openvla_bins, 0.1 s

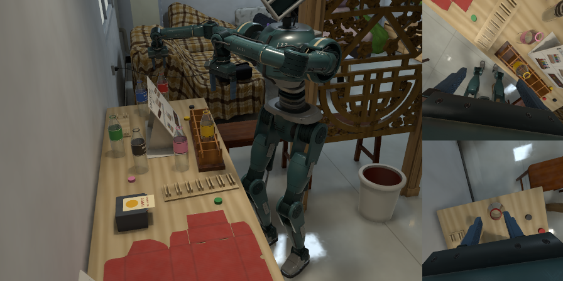R -301 -432 2309, -1 70 71, 98 -12 14, 48. L 47 -193 1577, 4 88 48, -62 -36 70, 110. Base. Camera 971, -4 -88 -48

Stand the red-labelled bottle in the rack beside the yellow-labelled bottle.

130 133 132 128 128 128 111 128 128 128 128 128 128 255 128 128 128
